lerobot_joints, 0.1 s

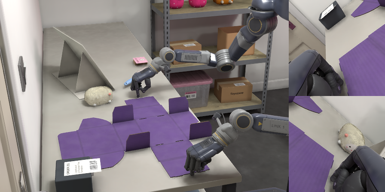R joints 58 43 -60 76 42 -50 -7, 618 -340 14, 21 2 -98, 97 11 21, 0, tips 21 44 80, 17 47 124, 6 43 74, -10 40 66, -23 39 59. L joints 77 41 -86 98 22 -53 26, 543 320 12, 21 2 -98, -97 -11 -21, 0, tips 21 -44 80, 17 -47 124, 6 -43 75, -10 -40 66, -22 -39 60. Torso joints 558. Base. Camera 873 1368 792, -15 -90 -41, -98 18 -3
{"right_j1.pos": 58.0, "right_j2.pos": 42.8, "right_j3.pos": -60.2, "right_j4.pos": 76.2, "right_j5.pos": 42.2, "right_j6.pos": -49.7, "right_j7.pos": -7.4, "right_grip.pos": 0, "right_thumb_x.pos": 20.8, "right_thumb_y.pos": 44.1, "right_thumb_z.pos": 80.2, "right_index_x.pos": 17.4, "right_index_y.pos": 46.6, "right_index_z.pos": 124.1, "right_middle_x.pos": 6.3, "right_middle_y.pos": 43.3, "right_middle_z.pos": 74.4, "right_ring_x.pos": -9.8, "right_ring_y.pos": 40.4, "right_ring_z.pos": 66.3, "right_little_x.pos": -22.5, "right_little_y.pos": 39.1, "right_little_z.pos": 59.5, "left_j1.pos": 77.3, "left_j2.pos": 41.4, "left_j3.pos": -85.8, "left_j4.pos": 97.6, "left_j5.pos": 22.1, "left_j6.pos": -52.7, "left_j7.pos": 26.3, "left_grip.pos": 0, "left_thumb_x.pos": 21.1, "left_thumb_y.pos": -43.9, "left_thumb_z.pos": 80.3, "left_index_x.pos": 17.3, "left_index_y.pos": -47.2, "left_index_z.pos": 124.3, "left_middle_x.pos": 6.0, "left_middle_y.pos": -43.4, "left_middle_z.pos": 74.7, "left_ring_x.pos": -10.0, "left_ring_y.pos": -39.8, "left_ring_z.pos": 66.3, "left_little_x.pos": -22.2, "left_little_y.pos": -39.0, "left_little_z.pos": 59.6, "t1.pos": 557.7, "forward.pos": 0.0, "left.pos": 0.0, "turn_left.pos": 0.0}

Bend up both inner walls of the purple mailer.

{"right_j1.pos": 57.4, "right_j2.pos": 42.0, "right_j3.pos": -60.4, "right_j4.pos": 77.1, "right_j5.pos": 40.5, "right_j6.pos": -49.9, "right_j7.pos": -6.0, "right_grip.pos": 0, "right_thumb_x.pos": 20.7, "right_thumb_y.pos": 44.2, "right_thumb_z.pos": 80.2, "right_index_x.pos": 17.1, "right_index_y.pos": 47.4, "right_index_z.pos": 124.7, "right_middle_x.pos": 6.3, "right_middle_y.pos": 43.3, "right_middle_z.pos": 74.4, "right_ring_x.pos": -9.7, "right_ring_y.pos": 40.4, "right_ring_z.pos": 66.2, "right_little_x.pos": -22.5, "right_little_y.pos": 39.1, "right_little_z.pos": 59.4, "left_j1.pos": 76.1, "left_j2.pos": 40.4, "left_j3.pos": -85.7, "left_j4.pos": 97.7, "left_j5.pos": 20.4, "left_j6.pos": -53.1, "left_j7.pos": 27.3, "left_grip.pos": 0, "left_thumb_x.pos": 21.1, "left_thumb_y.pos": -43.9, "left_thumb_z.pos": 80.2, "left_index_x.pos": 16.5, "left_index_y.pos": -48.5, "left_index_z.pos": 125.1, "left_middle_x.pos": 6.0, "left_middle_y.pos": -42.8, "left_middle_z.pos": 74.5, "left_ring_x.pos": -10.1, "left_ring_y.pos": -39.5, "left_ring_z.pos": 66.7, "left_little_x.pos": -22.2, "left_little_y.pos": -38.9, "left_little_z.pos": 59.5, "t1.pos": 557.7, "forward.pos": 0.0, "left.pos": -0.1, "turn_left.pos": 0.0}
